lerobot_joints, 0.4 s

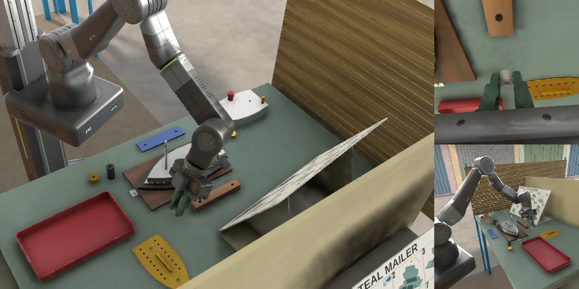R joints 10 55 71 -26 64 -62, 608 -241 46, -17 -37 -91, 91 -41 -1, 17. Torso joints 460. Base. Camera 1009 -903 1036, -30 65 -70, 87 48 7
{"j1.pos": 9.5, "j2.pos": 54.8, "j3.pos": 71.0, "j4.pos": -26.1, "j5.pos": 63.5, "j6.pos": -61.5, "grip.pos": 15, "t1.pos": 460.1, "forward.pos": 0.0, "left.pos": 0.0, "turn_left.pos": 0.0}

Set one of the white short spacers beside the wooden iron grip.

{"j1.pos": 9.8, "j2.pos": 57.7, "j3.pos": 71.0, "j4.pos": -27.0, "j5.pos": 60.4, "j6.pos": -60.1, "grip.pos": 0, "t1.pos": 460.2, "forward.pos": 0.0, "left.pos": 0.0, "turn_left.pos": 0.0}
